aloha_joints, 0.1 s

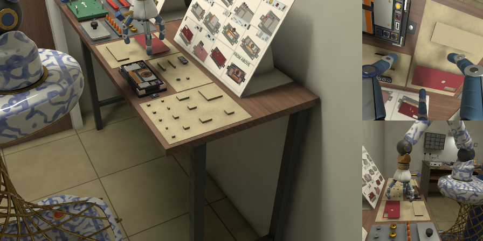R joints -20 35 1 108 -2 36 -53, 477 158 850, 1 0 -100, 25 97 0, 114, tips 0 -65 147, 56 33 147, -56 32 147. Torso joints 526. Base. Camera 36 -980 1436, 36 72 -60, 89 -45 -2
[-0.350, 0.613, 0.019, 1.893, -0.028, 0.632, -0.930, 0.80, 0.000, -0.065, 0.147, 0.056, 0.033, 0.147, -0.056, 0.032, 0.147, 0.526, 0.000, 0.000, 0.000]

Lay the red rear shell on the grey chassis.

[-0.392, 0.641, 0.004, 1.836, -0.013, 0.660, -0.851, 0.80, 0.000, -0.065, 0.147, 0.057, 0.033, 0.147, -0.056, 0.032, 0.147, 0.526, 0.000, 0.000, 0.000]
